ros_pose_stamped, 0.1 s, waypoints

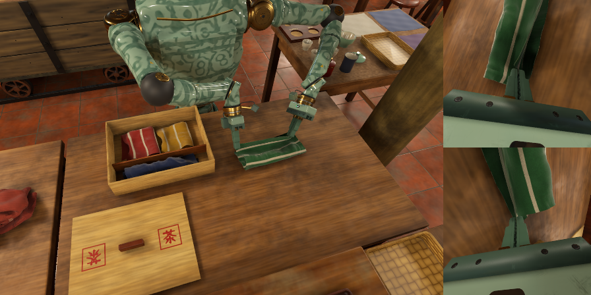R 426 71 28, 58 -1 -81, 81 0 58, 2. L 426 299 27, 50 -50 -70, -85 -15 -50, 2. Base. Camera 983 -174 813, -57 19 -80, 28 96 3
right_pose: {position: {x: 0.4264, y: 0.0712, z: 0.0281}, orientation: {x: 0.674, y: 0.672, z: 0.214, w: 0.218}}
right_gripper: {position: 0.0019}
left_pose: {position: {x: 0.4265, y: 0.2995, z: 0.0273}, orientation: {x: 0.652, y: -0.654, z: 0.385, w: 0.000}}
left_gripper: {position: 0.0019}
base: {forward: 0.0000, left: 0.0000, turn_left: 0.000}

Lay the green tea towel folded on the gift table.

right_pose: {position: {x: 0.4356, y: 0.0691, z: 0.0277}, orientation: {x: 0.675, y: 0.672, z: 0.212, w: 0.216}}
right_gripper: {position: 0.0000}
left_pose: {position: {x: 0.4268, y: 0.2999, z: 0.0275}, orientation: {x: 0.652, y: -0.653, z: 0.385, w: 0.000}}
left_gripper: {position: 0.0000}
base: {forward: 0.0001, left: -0.0006, turn_left: 0.000}
